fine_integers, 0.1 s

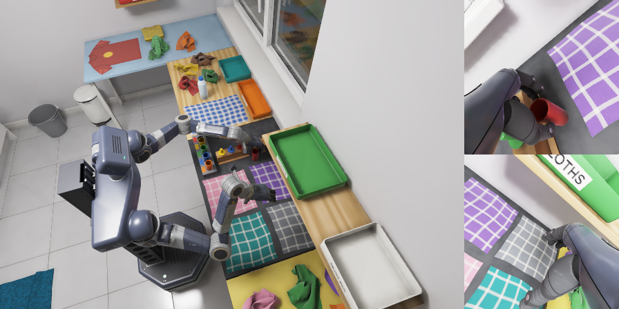R 558 -193 273, 0 0 -100, 100 0 0, 96, tips 15 -12 123, 21 106 124, 4 106 125, -13 107 122, -28 104 102. L 677 167 75, 0 0 -100, -100 0 0, 39, tips 15 -19 124, 24 -73 125, 6 -73 125, -10 -41 66, -21 -39 60. Base. Camera 361 -652 1338, 12 56 -82, 95 -29 -6
55803,-19333,27271,-22203,-22203,24,9600,1494,-1194,12309,2112,10563,12425,395,10616,12531,-1255,10666,12163,-2815,10435,10224,67655,16733,7545,-22213,22213,61,3870,1509,-1942,12420,2363,-7318,12503,623,-7305,12498,-953,-4065,6585,-2095,-3940,5955,0,0,0

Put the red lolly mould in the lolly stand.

55801,-19322,27274,-22204,-22205,11,9600,1493,-1193,12310,2112,10562,12425,393,10616,12531,-1256,10666,12164,-2816,10434,10224,67652,16725,7544,-22213,22215,61,3166,1509,-2342,12420,2364,-7003,12505,623,-6905,12498,-955,-4065,6584,-2162,-3952,5901,10,-9,-3
